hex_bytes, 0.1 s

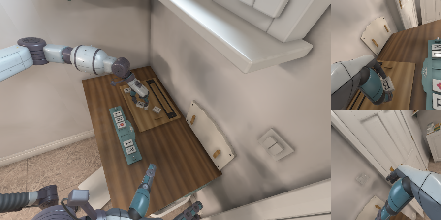R 55 433 93, 53 40 75, 78 10 -61, 119, tips 21 -14 152, 30 130 154, 6 130 155. L -92 760 656, -1 100 1, -95 -1 31, 27, tips 21 -26 153, 22 -90 155, 9 -56 79. Base. Camera 855, 7 78 62, 100 -9 0

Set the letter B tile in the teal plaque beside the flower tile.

8008008008008008000008008008008008008008008008008778017FB8027F49A9E71800800800800800800800800800800800800
